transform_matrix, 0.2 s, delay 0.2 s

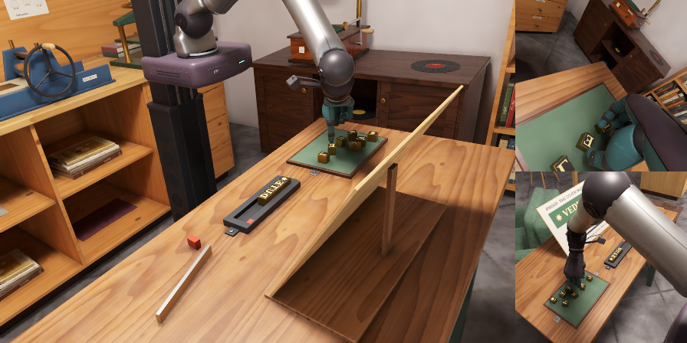R 537 -15 69, 0 0 -100, -44 90 0, 20, tips 15 22 125, 16 72 126, 6 43 74, -10 40 66, -21 39 60. Base. Camera 1025 -912 528, -57 67 -48, 79 61 -9
matrix: -0.897 -0.442 0.002 0.537 -0.442 0.897 -0.004 -0.015 0.000 -0.005 -1.000 0.069; gripper: 0.020; thumb: 0.015 0.022 0.125; index: 0.016 0.072 0.126; middle: 0.006 0.043 0.074; ring: -0.010 0.040 0.066; little: -0.021 0.039 0.060
base: 0.000 0.000 0.000

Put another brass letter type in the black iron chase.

matrix: -0.900 -0.436 0.004 0.537 -0.436 0.900 0.002 -0.016 -0.004 0.000 -1.000 0.039; gripper: 0.012; thumb: 0.015 0.028 0.125; index: 0.016 0.067 0.126; middle: 0.007 0.043 0.073
